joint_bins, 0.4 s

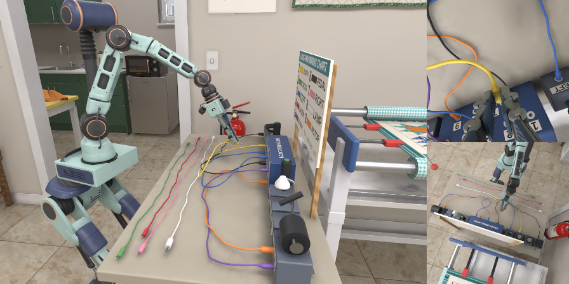R joints -51 18 -25 106 -9 31 32, 552 239 140, 49 4 -87, -8 100 0, 11. Torso joints 233. Base. Camera 918 -838 548, -37 86 -35, 92 39 0

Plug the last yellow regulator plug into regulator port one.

161 159 159 88 154 129 75 0 128 128 128 128
